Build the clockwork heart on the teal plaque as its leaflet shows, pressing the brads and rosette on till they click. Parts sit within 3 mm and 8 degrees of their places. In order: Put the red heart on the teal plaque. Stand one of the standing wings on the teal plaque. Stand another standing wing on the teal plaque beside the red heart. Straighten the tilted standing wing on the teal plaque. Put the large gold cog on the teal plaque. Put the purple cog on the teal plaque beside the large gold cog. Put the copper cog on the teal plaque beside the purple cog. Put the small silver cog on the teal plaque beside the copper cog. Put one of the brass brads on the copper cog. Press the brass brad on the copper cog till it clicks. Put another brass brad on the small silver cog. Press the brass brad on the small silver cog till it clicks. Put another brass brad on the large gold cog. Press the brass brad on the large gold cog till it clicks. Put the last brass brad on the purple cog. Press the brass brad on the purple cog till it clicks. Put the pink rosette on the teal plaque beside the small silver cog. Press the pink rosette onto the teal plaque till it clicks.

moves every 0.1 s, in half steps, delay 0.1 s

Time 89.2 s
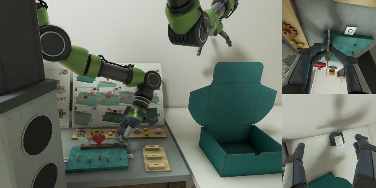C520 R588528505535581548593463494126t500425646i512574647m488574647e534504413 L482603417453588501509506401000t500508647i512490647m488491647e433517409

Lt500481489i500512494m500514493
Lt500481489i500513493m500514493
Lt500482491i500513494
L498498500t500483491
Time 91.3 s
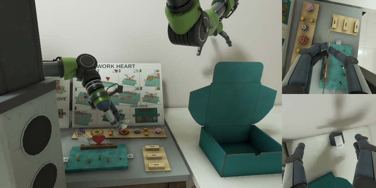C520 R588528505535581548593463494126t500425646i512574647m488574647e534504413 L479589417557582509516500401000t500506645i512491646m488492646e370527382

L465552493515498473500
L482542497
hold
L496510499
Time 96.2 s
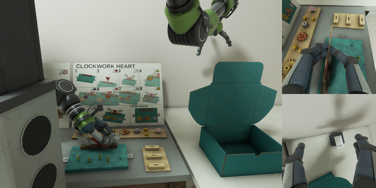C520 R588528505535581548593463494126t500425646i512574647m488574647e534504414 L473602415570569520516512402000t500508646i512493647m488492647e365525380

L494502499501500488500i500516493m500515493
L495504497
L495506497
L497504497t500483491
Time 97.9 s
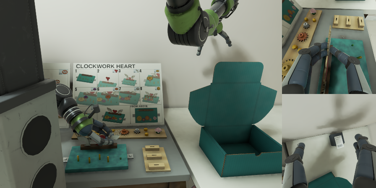C520 R588528506535581548593463494126t500425646i512574647m488574647e534504414 L473603416574564520517511402004t500511645i512489647m488490647e365525378

hold
hold
hold
hold
L485484494
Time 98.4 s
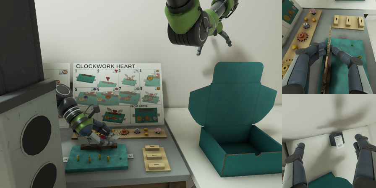C520 R588528506535581548593463494126t500425646i512574647m488574647e534504414 L473603416574564520517511402015t500517645i512484647m488485647e365525378

L471466491
L457450489
L452438494502498499500
L450426510509496496500
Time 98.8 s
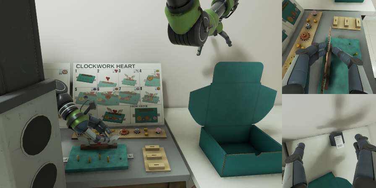C520 R588528506535581548593463494126t500425646i512574647m488574647e534504414 L468598415574564520517511402015t500517645i512484647m488485647e362523375

L454414527516496494500
L459406547522494493500
L467412556524494494500
L483446518511498499500
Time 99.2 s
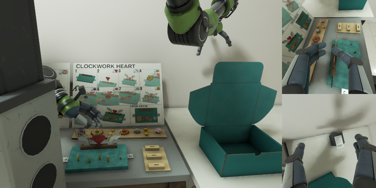C520 R588528505535581548593463494126t500425646i512574647m488574647e534504414 L461584420575560527520519404015t500517645i512484647m488485647e358519365

L501486473493502502500
L513514443482506506500
L517522442478506507500
L512516460
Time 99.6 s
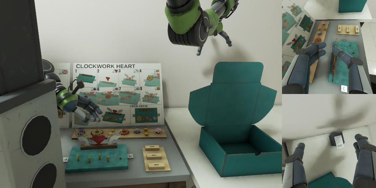C520 R588528505535581548593463494126t500425646i512574647m488574647e534504414 L461581417575561525519517403015t500517645i512484647m488485647e356518363

hold
L502502490496500501500
L501500496
hold
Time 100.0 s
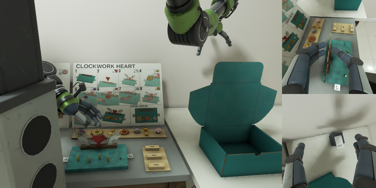C520 R588528506535581548593463494126t500425646i512574647m488574647e534504414 L463583413574564521518512402015t500517645i512484647m488485647e355518367

hold
Lt500503502i500497501m500497501
Lt500517505i500483504m500483504
Lt500537505i500463504m500467504
Lt500550500i500454501m500451501
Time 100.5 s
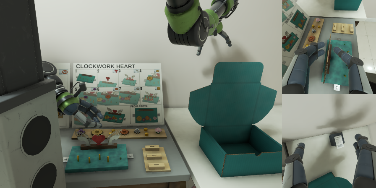C520 R588528506535581548593463494126t500425646i512574647m488574647e534504414 L463583413574564521518511402031t500525649i512476650m488477649e355519367

Lt500541496i500457496m500459497
Lt500527495i500472495m500470495
Lt500512496
Li500494498
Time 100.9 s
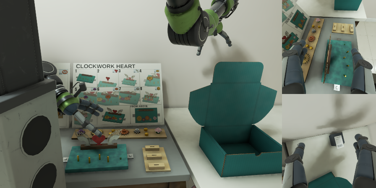C520 R588528505535581548593463494126t500425646i512574647m488574647e534504414 L463583413574564521518511402125t500572647i512429648m488431648e355519367

Lm500497499
L498500501t500492500i500507500m500508500
L499502506497498503500t500488500i500512500m500511500
L499504512494496507500t500488500m500511500
L499508518491494512500t500489499i500510499m500510499
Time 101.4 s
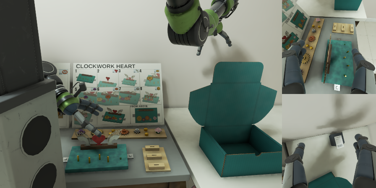C520 R588528506535581548593463494126t500425646i512574647m488574647e534504414 L463583414574564521518511402118t500568646i512433648m488434647e355519367

L498510524490492516500t500489499i500510499m500510499
L497512528487490519500t500488500i500510500m500511500
L496512530486490521500t500488500i500511500m500512500
L494512531486490521500t500487495i500512498m500512497
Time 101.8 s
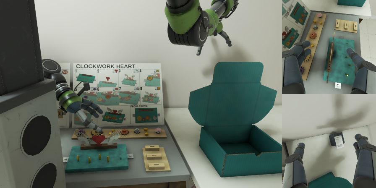C520 R588528506535581548593463494126t500425646i512574647m488574647e534504414 L463585418567572520522507403088t500553645i512447647m488447647e360521369

L494512531486490521500t500488491i500511495m500512493
L494512531486488521500t500487485i500512489m500513487
L496512532486488521500t500488488i500513486m500512487
L494512531488488522500t500488492i500511488m500511490
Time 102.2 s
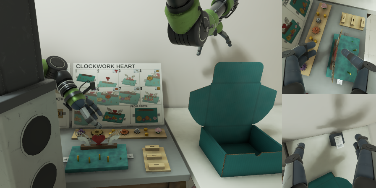C520 R588528506535581548593463494126t500425646i512574647m488574647e534504414 L462587422558580517526502403061t500539637i512460642m488462640e364523371

L493512533488488522500t500489497i500511493m500510495
L494512531488488524500t500490499i500510498m500509498
L494512531488488524500t500489500i500512500m500512500
L494512531488488522500t500495500i500511500m500507500
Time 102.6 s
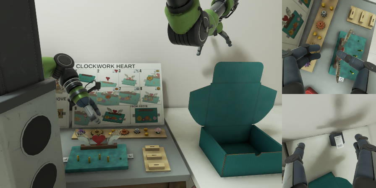C520 R588528506535581548593463494126t500425646i512574647m488574647e534504414 L461590428545588515533499406031t500524630i512475631m488476631e371526376

L493512529488490522500t500495500i500505500m500505500
L494510530488490522500t500499500i500501500m500501500
L493508529490490524500t500495498i500501499m500503499
L493508527490488524500t500498500i500502500m500503500
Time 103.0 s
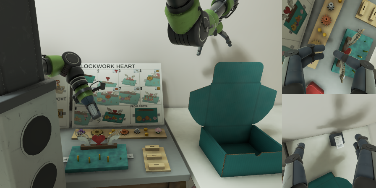C520 R588528506535581548593463494126t500425646i512574647m488574647e534504414 L460592433535593511538497407019t500518630i512483631m488482631e375527380

L493508527490488524500t500496498i500504499m500503499
L492508525490488522500t500501501i500501500m500501500
L492508525490490522500
L492510525490490522500
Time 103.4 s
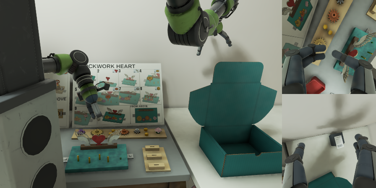C520 R588528506535581548593463494126t500425646i512574647m488574647e534504413 L459593437522597508544497410014t500515628i512485630m488484630e380528385

L492516525490490524500
L492522525490490524500
L492532523493490521500
L494542517494492517500
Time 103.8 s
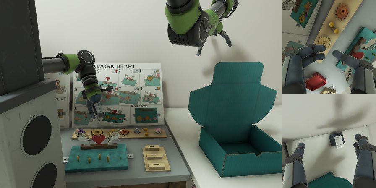C520 R588528505535581548593463494126t500425646i512574647m488574647e534504413 L457596441509600503549498413016t500517630i512484630m488484630e386529391

L495544511497496512500
L495540505498498508500
L496530501
hold
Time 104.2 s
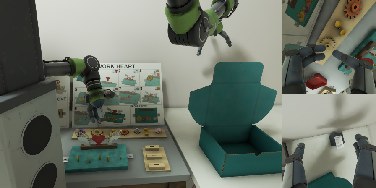C520 R588528506535581548593463494126t500425646i512574647m488574647e534504413 L456602444501600500552500415016t500517630i512484630m488484630e390529396

hold
hold
hold
L497514497
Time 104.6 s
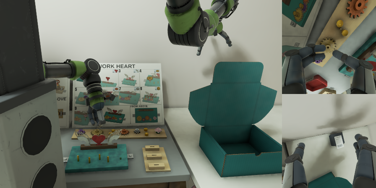C520 R588528505535581548593463494126t500425646i512574647m488574647e534504413 L456605444500600500552500415016t500517630i512484630m488484630e390529396

L497530497
L497538497
L496538499
L496526499
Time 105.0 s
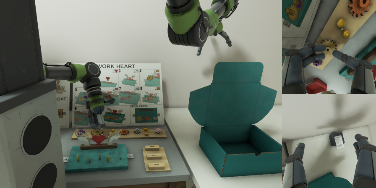C520 R588528505535581548593463494126t500425646i512574647m488574647e534504413 L456610443500600500552500415016t500517630i512484630m488484630e391529397

hold
hold
L499500498
Lt500496500i500504500m500504500
Lt500495500i500505500
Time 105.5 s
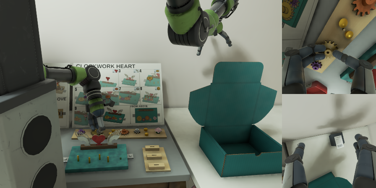C520 R588528505535581548593463494126t500425646i512574647m488574647e534504413 L456612443500600500552500415016t500517630i512484630m488484630e391529397

Lt500495500m500505500
Lt500495500i500505500m500505500
Lt500499500i500502500m500500501
Lt500498498i500501499m500501499
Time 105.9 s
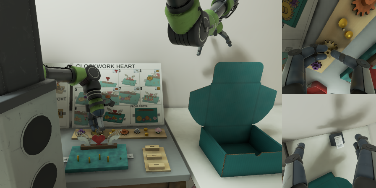C520 R588528506535581548593463494126t500425646i512574647m488574647e534504413 L456612443500600500552500415007t500512630i512489631m488488631e391529397

hold
hold
Lt500499499
hold
hold
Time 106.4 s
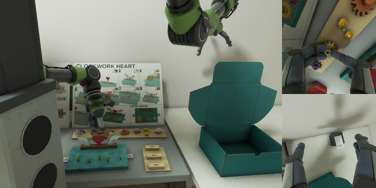C520 R588528506535581548593463494126t500425646i512574647m488574647e534504413 L456612443500600500552500415007t500512629i512488630m488488630e391529397

L498504500
L498508500
L498508500
hold
L498502500
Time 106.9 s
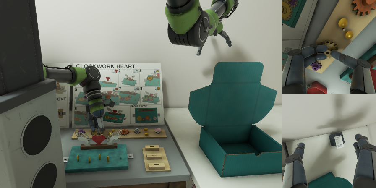C520 R588528505535581548593463494126t500425646i512574647m488574647e534504413 L456612443500600500552500415007t500512628i512488630m488488630e391529397

L498492500t500499501m500502499
L498474500
L497450495
L497422481498502500500
